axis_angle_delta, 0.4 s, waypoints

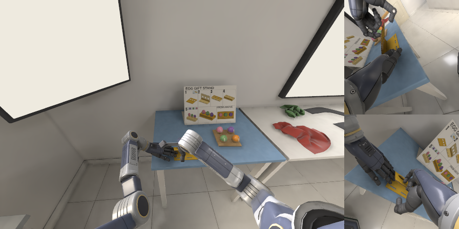R 479 -117 899, -7 1 -100, 99 -11 -7, 32, tips 16 15 107, 15 79 110, 6 44 74, -10 41 66, -22 39 59. L 529 -2 796, 0 -14 -99, 4 99 -14, 29, tips 56 -104 75, 27 -143 96, 5 -153 102, -20 -144 98, -39 -121 88. Camera 118 -14 1437, 80 -12 -59, -15 -99 0

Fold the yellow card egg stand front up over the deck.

right position: 7.0 -0.7 4.4; rotation: 0.69 -0.39 0.61 0.1; gripper: 3.2; thumb: 0.0 0.0 0.0; index: 0.0 -0.1 -0.1; middle: 0.0 0.0 -0.2; ring: 0.0 0.0 0.0; little: 0.0 0.0 0.0
left position: -0.1 0.4 -0.7; rotation: 0.98 0.19 0.03 3.1; gripper: 1.5; thumb: 0.0 0.0 0.0; index: 0.0 -0.1 0.0; middle: 0.1 2.1 1.8; ring: 0.2 0.0 0.0; little: -0.1 -0.2 -0.3
